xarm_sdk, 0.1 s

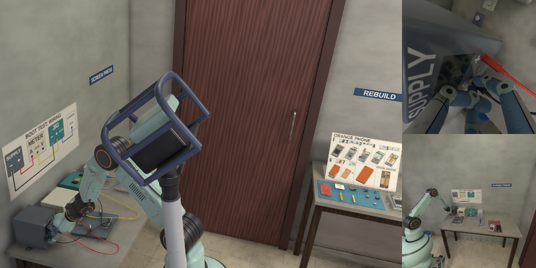R 587 -103 858, 63 15 -76, -77 12 -62, 21, tips 0 25 111, 9 11 146, -10 13 147. Base. Camera -250 989 2006, 17 -89 -43, -97 -22 8
arm.set_servo_cartesian([587.5, -102.9, 857.6, -140.6, 11.0, -89.8])
arm.set_gripper_position(128)
arm.move_thumb(0.0, 25.4, 110.9)
arm.move_index(9.4, 11.5, 146.5)
arm.move_middle(-9.6, 12.8, 146.9)
base.move(0.0, 0.0, 0.0)

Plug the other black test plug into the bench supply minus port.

arm.set_servo_cartesian([589.5, -103.6, 855.7, -139.8, 11.0, -89.9])
arm.set_gripper_position(33)
arm.move_index(-1.3, 6.6, 141.8)
arm.move_middle(1.1, 8.6, 142.8)
base.move(0.5, 0.0, 0.0)
